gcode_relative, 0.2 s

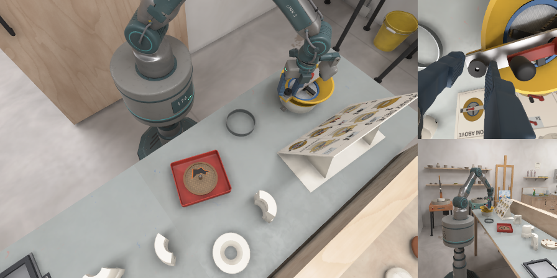R 557 191 148, 0 0 -100, 78 63 0, 36. Base. Camera 640 -478 928, -26 36 -90, 81 58 0

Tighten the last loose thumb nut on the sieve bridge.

G91 G1 X-6.1 Y5.3 Z-0.4 A0.2 B-0.4 C25.7 S35.9
